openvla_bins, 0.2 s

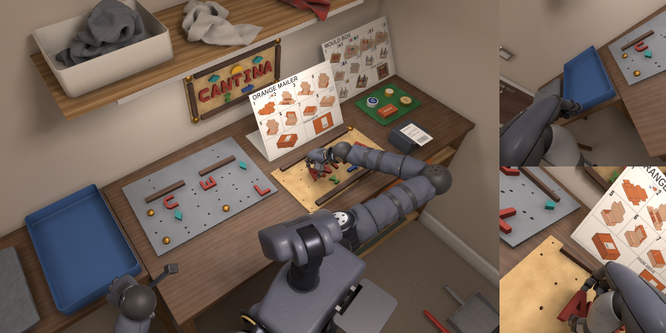R 258 19 1541, 3 65 76, -59 -60 53, 24, tips 15 20 124, 15 73 125, 7 45 63, -10 42 57, -22 41 52. L -297 353 1014, 3 65 76, 74 50 -45, 96, tips 15 12 123, 21 -106 124, 4 -106 125, -13 -107 122, -28 -104 102. Base. Camera 1246, -3 -64 -76

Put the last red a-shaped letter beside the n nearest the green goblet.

128 131 133 128 127 127 23 128 128 128 128 128 128 128 128 128 128 128 128 128 128 128 128 128 128 128 128 128 255 128 128 128 128 128 128 128 128 128 128 128 128 128 128 128 128 128 128
